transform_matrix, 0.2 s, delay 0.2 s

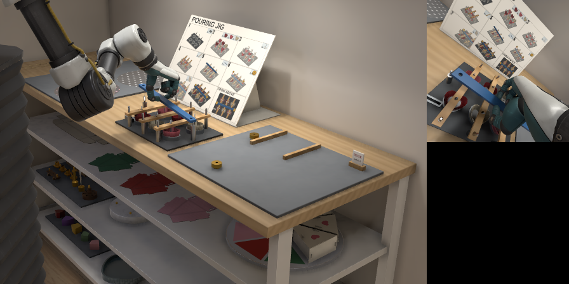R 401 -426 895, 0 0 -100, 69 -72 0, 7, tips 18 31 107, 20 61 109, 7 45 63, -10 43 56, -22 42 51. Base. Camera -1212 -771 1447, 92 11 -38, 13 -99 1
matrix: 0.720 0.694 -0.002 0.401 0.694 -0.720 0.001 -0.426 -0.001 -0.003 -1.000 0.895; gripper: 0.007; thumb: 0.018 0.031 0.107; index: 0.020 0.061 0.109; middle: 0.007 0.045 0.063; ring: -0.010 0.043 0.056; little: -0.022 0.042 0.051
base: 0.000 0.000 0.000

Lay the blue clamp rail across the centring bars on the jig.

matrix: 0.720 0.694 -0.002 0.402 0.694 -0.720 0.001 -0.423 -0.001 -0.002 -1.000 0.897; gripper: 0.000; thumb: 0.019 0.041 0.102; index: 0.021 0.048 0.101; little: -0.021 0.041 0.052
